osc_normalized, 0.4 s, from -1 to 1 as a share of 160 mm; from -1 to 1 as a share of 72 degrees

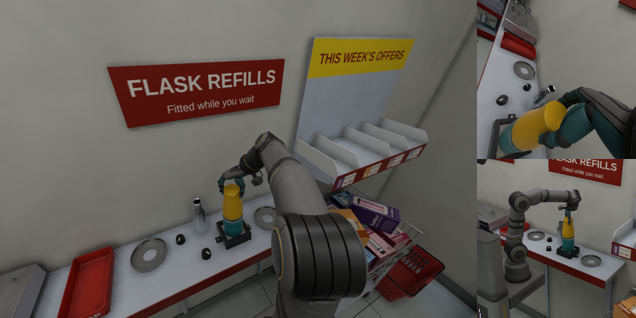R 440 -65 223, -1 0 -100, 72 70 -1, 49, tips 12 10 105, 18 71 105, 3 71 105. Base. Camera 19 119 653, 76 -37 -54, -44 -90 0

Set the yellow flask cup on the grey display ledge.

[0.001, -0.002, 0.014, 0.002, -0.004, 0.509, 0.16, 0.000, 0.000, 0.000, 0.000, 0.000, 0.000, 0.000, 0.000, 0.000, 0.000, 0.000, 0.000]
